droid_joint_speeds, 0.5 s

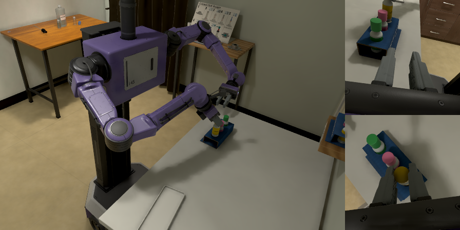R joints 67 18 104 105 35 77 0, 462 134 121, 29 56 -78, 89 -45 0, 23. L joints 60 98 85 105 149 77 -142, 373 326 85, 17 -95 -28, -98 -17 0, 26. Torso joints 735. Base. Camera 871 -738 792, -49 65 -57, 77 64 7

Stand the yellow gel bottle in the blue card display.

[-0.13, 0.00, -0.04, -0.05, -0.09, -0.10, 0.00, 0.82, 0.00, 0.00, 0.00, 0.00, 0.00, 0.00, 0.00, 0.72, 0.000, 0.000, 0.000, 0.000]
